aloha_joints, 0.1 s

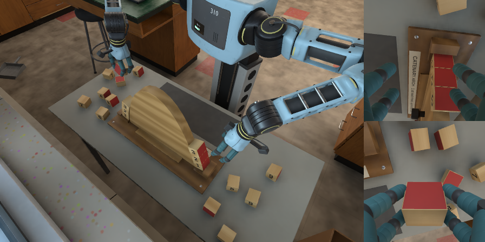R joints 97 56 -101 122 -96 90 -29, 411 -215 929, 6 -15 -99, 9 -98 15, 40, tips 18 -28 131, 19 28 131, -19 28 131, -19 -28 131. L joints 66 109 -80 132 -77 62 39, 321 343 908, 12 -32 -94, 93 36 -1, 68, tips 18 42 131, 19 -42 131, -19 -42 131, -19 42 131. Torso joints 677. Base. Camera 648 552 1520, -36 -49 -79, -80 60 -1
[1.159, 1.907, -1.405, 2.302, -1.346, 1.087, 0.682, 0.61, 0.018, 0.042, 0.131, 0.019, -0.042, 0.131, -0.019, -0.042, 0.131, -0.019, 0.042, 0.131, 1.697, 0.975, -1.767, 2.132, -1.679, 1.564, -0.506, 0.36, 0.018, -0.028, 0.131, 0.019, 0.028, 0.131, -0.019, 0.028, 0.131, -0.019, -0.028, 0.131, 0.677, 0.000, 0.000, 0.000]

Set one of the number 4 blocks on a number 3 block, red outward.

[1.159, 1.907, -1.405, 2.302, -1.346, 1.087, 0.682, 0.61, 0.018, 0.043, 0.131, 0.019, -0.042, 0.131, -0.019, -0.042, 0.131, -0.019, 0.043, 0.131, 1.688, 0.813, -1.703, 2.013, -1.603, 1.577, -0.070, 0.22, 0.018, -0.019, 0.129, 0.019, 0.014, 0.128, -0.019, 0.014, 0.127, -0.019, -0.015, 0.128, 0.677, 0.000, 0.000, 0.000]
